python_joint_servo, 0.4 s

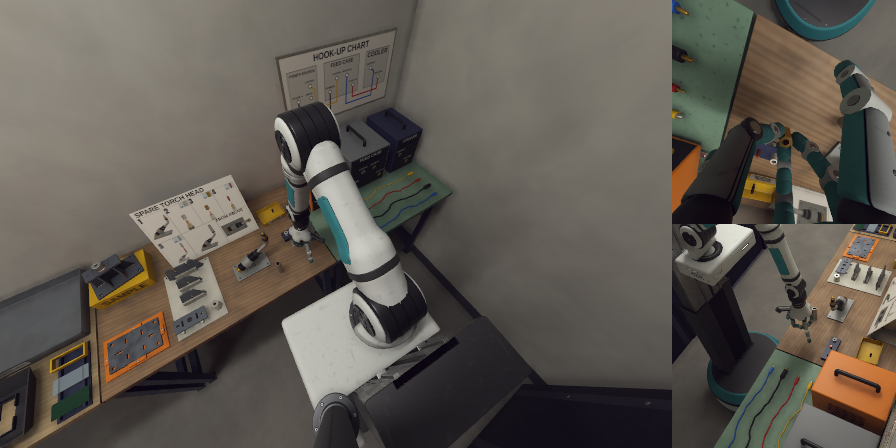R joints -4 47 117 1 12 -62, 509 35 122, 6 1 -100, 42 91 3, 11, tips 0 -12 146, 89 -29 145, 10 11 147, -8 11 146, -89 -29 145. Torso joints 892. Base. Camera 5 153 1006, 49 -27 -83, -48 -88 0
arm.servo_j([-0.073, 0.818, 2.045, 0.021, 0.216, -1.080])
arm.gripper.move(0.011)
arm.move_thumb(0.000, -0.012, 0.146)
arm.move_index(0.089, -0.029, 0.145)
arm.move_middle(0.010, 0.011, 0.147)
arm.move_ring(-0.008, 0.011, 0.146)
arm.move_little(-0.089, -0.029, 0.145)
torso.move(0.892)
base.move(0.000, 0.000, 0.000)

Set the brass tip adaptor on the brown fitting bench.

arm.servo_j([-0.046, 1.069, 1.888, 0.010, 0.183, -0.931])
arm.gripper.move(0.000)
arm.move_thumb(0.000, 0.001, 0.138)
arm.move_index(0.090, -0.029, 0.145)
arm.move_middle(-0.006, 0.000, 0.136)
arm.move_ring(0.004, 0.001, 0.138)
